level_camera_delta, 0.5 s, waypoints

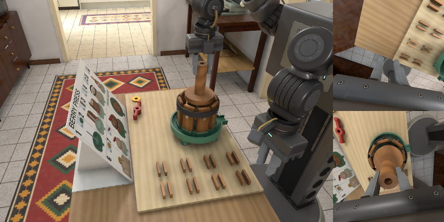R 123 384 749, 1 100 0, 98 -1 18, 37. L 244 455 396, 0 100 0, -36 0 93, 24. Base. Camera 672, 1 60 80, 100 -1 0

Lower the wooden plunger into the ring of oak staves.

R500597500501500499491 L501500500500500500500
